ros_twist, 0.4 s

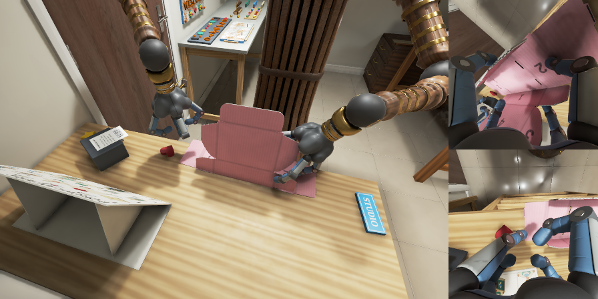R 646 -367 880, 0 12 -99, 74 67 9, 15, tips 0 0 178, 35 0 132, 0 34 132, -34 0 132. L 662 4 859, 0 -54 -84, 5 84 -54, 131, tips 0 72 178, 82 0 178, 0 -78 179, -79 -1 179. Base. Camera 1153 -66 1396, -66 -18 -73, -26 96 0

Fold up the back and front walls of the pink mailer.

right_twist: {linear: {x: 0.000, y: 0.000, z: 0.000}, angular: {x: 0.00, y: 0.00, z: 0.00}}
right_gripper: {position: 0.015}
right_thumb: {thumb_x: 0.000, thumb_y: 0.000, thumb_z: 0.000}
right_index: {index_x: 0.000, index_y: 0.000, index_z: 0.000}
right_middle: {middle_x: 0.000, middle_y: 0.000, middle_z: 0.000}
right_ring: {ring_x: 0.000, ring_y: 0.000, ring_z: 0.000}
left_twist: {linear: {x: 0.000, y: 0.002, z: 0.012}, angular: {x: 0.06, y: -0.02, z: -0.01}}
left_gripper: {position: 0.148}
left_thumb: {thumb_x: 0.000, thumb_y: 0.014, thumb_z: 0.000}
left_index: {index_x: 0.008, index_y: -0.001, index_z: 0.000}
left_middle: {middle_x: 0.000, middle_y: -0.005, middle_z: 0.000}
left_ring: {ring_x: -0.009, ring_y: 0.000, ring_z: 0.000}
cmd_vel: {linear: {x: 0.000, y: 0.000}, angular: {z: 0.000}}
